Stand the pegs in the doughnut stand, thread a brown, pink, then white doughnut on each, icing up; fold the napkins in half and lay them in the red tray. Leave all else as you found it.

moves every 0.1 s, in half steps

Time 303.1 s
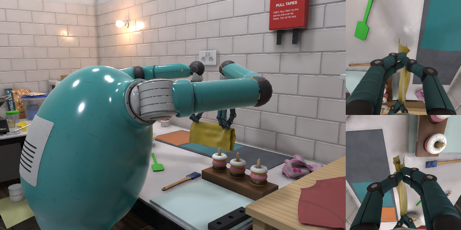C511 R555570558500600500424500435000t500492645i512504646m488505647e565526484 L526569594500600500577500564000t500505645i512498645m488495646e457519617

B474535500
B473535500
B473537499
B472538499
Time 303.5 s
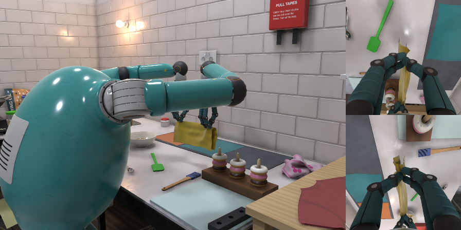C511 R536570562500600500424500435000t500492645i512504646m488505647e547526489 L507569598500600500577500564000t500505645i512498645m488495646e438519622

B471539500
B471539500
B472539500
B472539500
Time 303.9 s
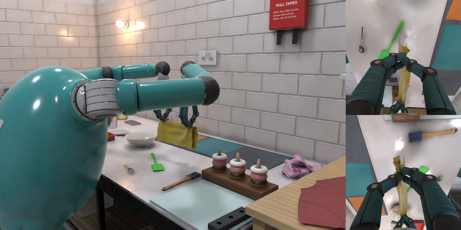C511 R515570568500600500424500435000t500492645i512504646m488505647e526526494 L486569604500600500577500564000t500505645i512498645m488495646e418519627

B472538500
B473536500
B474534500
B476533500
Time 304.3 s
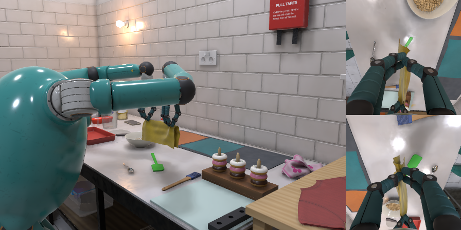C511 R496570573500600500424500435000t500492645i512504646m488505647e507526499 L468569609500600500577500564000t500505645i512498645m488495646e399519632

B477531500
B479529500
B481526500
B483523499
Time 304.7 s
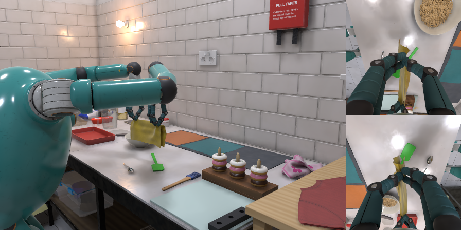C511 R482570577500600500424500435000t500492645i512504646m488505647e492526503 L453569613500600500577500564000t500505645i512498645m488495646e384519637

B485520499
B488516500
B491513501
B493509500
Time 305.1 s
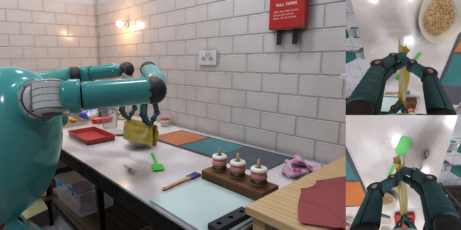C511 R474570579500600500424500435000t500492645i512504646m488505647e483526506 L445569615500600500577500564000t500505645i512498645m488495646e375519639

B496506500
hold
B500503500
B499508500
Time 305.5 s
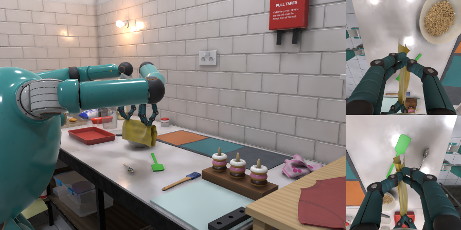C511 R473570579500600500424500435000t500492645i512504646m488505647e481526506 L444569615500600500577500564000t500505645i512498645m488495646e373519640

B499514500
B499519500
B499524500
B499528500
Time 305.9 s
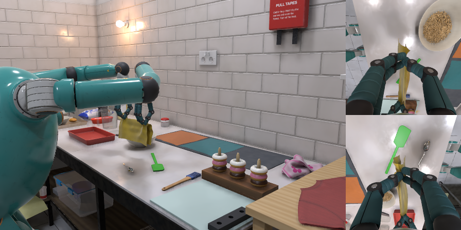C511 R467570586500600500424500435000t500492645i512504646m488505647e476526512 L438569622500600500577500564000t500505645i512498645m488495646e368519645

B498532500
B498534500
B498536500
B498536500
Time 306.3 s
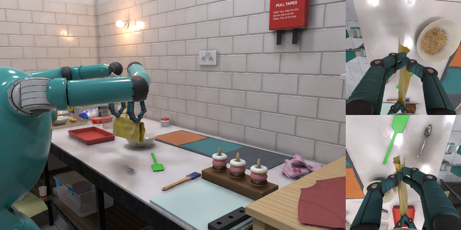C511 R457570597500600500424500435000t500492645i512504646m488505647e467526523 L428569633500600500577500564000t500505645i512498645m488495646e359519656

L502500501 B498536499
B499535499
B499534500
B499531500
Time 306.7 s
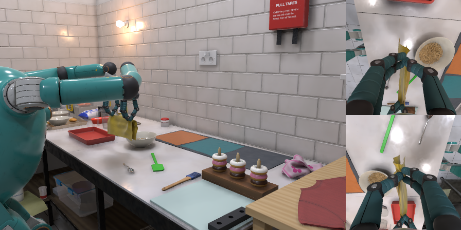C511 R447570609500600500424500435000t500492645i512504646m488505647e457526534 L418569645500600500577500564000t500505645i512498645m488495646e349519668

B498528500
B498524500
B499519500
B500514500
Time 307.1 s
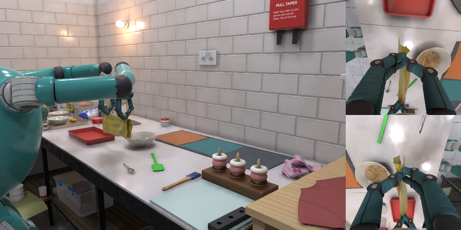C511 R440570616500600500424500435000t500492645i512504646m488505647e449526542 L412569652500600500577500564000t500505645i512498645m488495646e342519676

B500509500
hold
hold
hold
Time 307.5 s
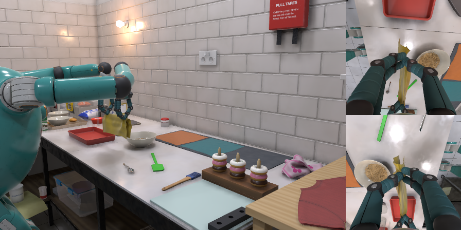C511 R440570617500600500424500435000t500492645i512504646m488505647e448526544 L411569653500600500577500564000t500505645i512498645m488495646e340519677

hold
hold
hold
hold
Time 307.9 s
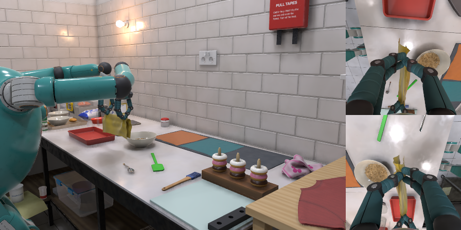C511 R440570617500600500424500435000t500492645i512504646m488505647e448526544 L411569653500600500577500564000t500505645i512498645m488495646e340519677

hold
hold
hold
hold
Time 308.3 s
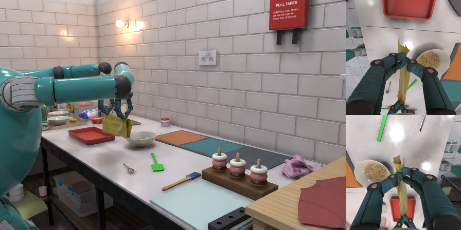C511 R440570617500600500424500435000t500492645i512504646m488505647e448526544 L411569653500600500577500564000t500505645i512498645m488495646e340519677

hold
hold
hold
hold
